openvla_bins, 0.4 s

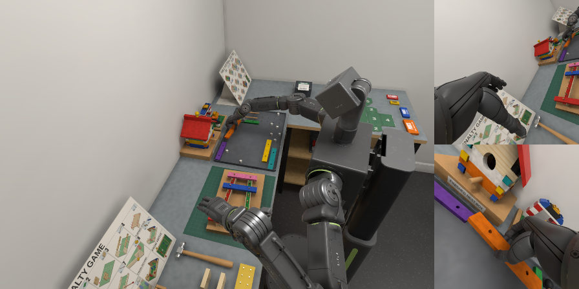R 95 -99 1648, 7 75 66, -95 -14 26, 22, tips 17 22 105, 16 57 106, 4 55 106, -8 34 56, -18 33 50. L 1 210 772, -16 55 82, 62 70 -34, 81, tips 13 10 103, 18 -89 104, 3 -90 105, -11 -90 102, -24 -88 86. Base. Camera 1845, -7 -75 -66

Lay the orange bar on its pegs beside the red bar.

125 138 61 126 99 102 22 128 128 128 128 128 128 128 128 128 128 128 128 128 128 128 128 128 128 128 128 128 255 128 128 128 128 128 128 128 128 128 128 128 128 128 128 128 128 128 128
